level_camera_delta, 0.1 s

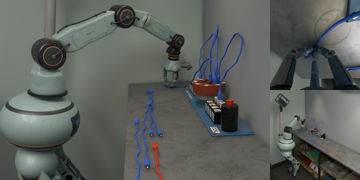R 178 416 1656, -10 99 11, -70 1 -72, 1, tips 0 -15 146, 5 2 147, -5 2 147. Base. Camera 432, -1 25 97, 100 5 0

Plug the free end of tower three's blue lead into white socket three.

R500499500500500500505t500498499i509506498m492506497 B500500500
